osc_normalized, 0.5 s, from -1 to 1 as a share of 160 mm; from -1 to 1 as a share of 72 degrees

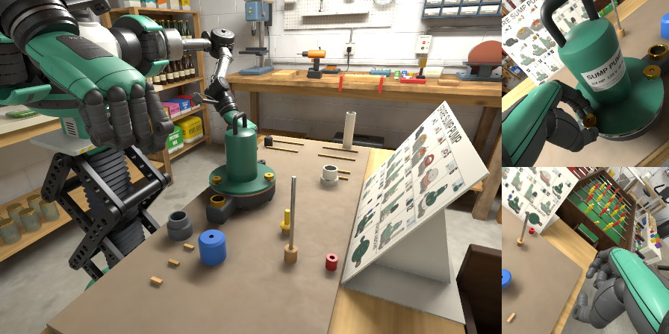R 535 -360 1124, 0 1 -100, 100 7 0, 14, tips 18 26 107, 17 68 108, 7 43 74, -10 41 66, -22 39 60. L 436 115 912, 5 -17 -98, -97 22 -9, 21, tips 17 -27 124, 24 -63 125, 6 -63 125, -10 -39 61, -22 -40 54. Base. Camera 793 -582 1254, -38 82 -43, 91 41 -3

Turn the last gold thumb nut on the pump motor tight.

[0.000, 0.000, 0.000, 0.000, 0.000, 0.000, 0.70, 0.000, 0.000, 0.000, 0.000, 0.000, 0.000, 0.000, 0.000, 0.000, 0.000, 0.000, 0.000, 0.000, 0.000, 0.000, 0.004, 0.002, -0.009, 0.004, 0.002, 0.328, 0.43, -0.010, 0.006, 0.002, 0.001, -0.025, 0.002, 0.000, -0.023, 0.005, 0.001, -0.006, 0.024, 0.004, 0.007, 0.024, 0.000, 0.000, 0.000]
